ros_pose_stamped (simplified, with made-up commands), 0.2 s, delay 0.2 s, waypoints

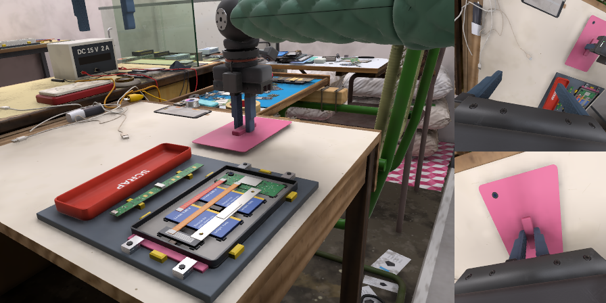R 881 164 22, 0 0 -100, -11 -99 0, 17. L 778 400 234, 0 0 -100, 0 -100 0, 110. Camera 239 -161 253, 80 46 -37, 48 -88 -6
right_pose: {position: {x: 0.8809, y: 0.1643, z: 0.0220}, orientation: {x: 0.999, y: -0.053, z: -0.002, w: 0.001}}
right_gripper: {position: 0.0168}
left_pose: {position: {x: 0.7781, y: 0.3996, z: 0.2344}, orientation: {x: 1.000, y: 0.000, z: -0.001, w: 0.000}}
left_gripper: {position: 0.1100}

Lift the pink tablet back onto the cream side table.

right_pose: {position: {x: 0.8804, y: 0.1643, z: 0.0153}, orientation: {x: 0.999, y: -0.053, z: 0.001, w: -0.001}}
right_gripper: {position: 0.0000}
left_pose: {position: {x: 0.7771, y: 0.3998, z: 0.2350}, orientation: {x: 1.000, y: 0.000, z: 0.000, w: 0.000}}
